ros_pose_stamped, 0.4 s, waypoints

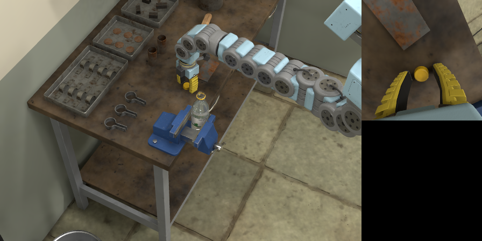R 804 157 8, 0 0 -100, -99 -13 0, 48. Base. Camera -390 983 1656, 51 -34 -79, -56 -83 0
pose: {position: {x: 0.8037, y: 0.1569, z: 0.0077}, orientation: {x: -0.753, y: 0.658, z: -0.001, w: 0.000}}
gripper: {position: 0.0482}
base: {forward: 0.0000, left: 0.0000, turn_left: 0.000}

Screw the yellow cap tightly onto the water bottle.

pose: {position: {x: 0.8038, y: 0.1576, z: 0.0079}, orientation: {x: -0.753, y: 0.658, z: -0.001, w: 0.001}}
gripper: {position: 0.0233}
base: {forward: -0.0001, left: -0.0001, turn_left: 0.000}
